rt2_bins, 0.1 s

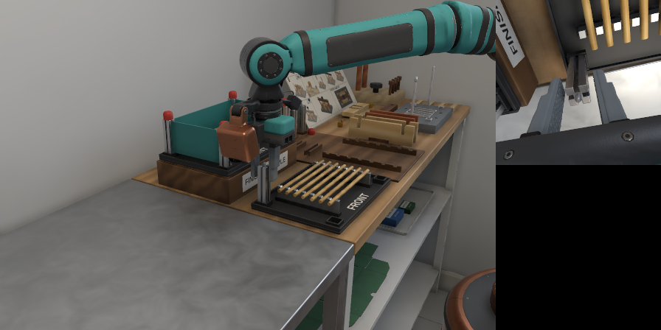R 487 660 83, 0 1 -100, -98 -19 0, 32. Base. Camera -117 1295 439, 67 -65 -36, -70 -71 -1

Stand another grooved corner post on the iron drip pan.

0 128 128 133 128 128 128 180 128 128 128
